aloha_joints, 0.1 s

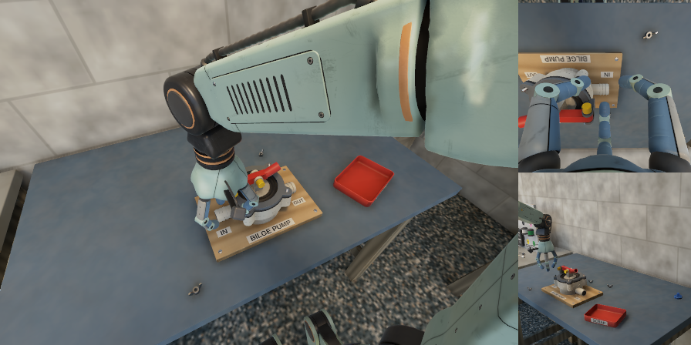R joints -23 -8 113 -4 65 -36, 323 133 148, 0 1 -100, 48 88 1, 48, tips 0 -32 146, 28 16 147, -27 16 146. Torso joints 156. Base. Camera 54 178 546, 62 -28 -73, -41 -91 0
[-0.407, -0.137, 1.969, -0.078, 1.126, -0.633, 0.34, 0.000, -0.032, 0.146, 0.028, 0.016, 0.147, -0.027, 0.016, 0.146, 0.156, 0.000, 0.000, 0.000]

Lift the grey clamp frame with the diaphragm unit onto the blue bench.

[-0.300, -0.130, 1.909, -0.060, 1.167, -0.915, 0.34, 0.000, -0.032, 0.146, 0.028, 0.016, 0.147, -0.027, 0.016, 0.146, 0.156, 0.000, 0.000, 0.000]
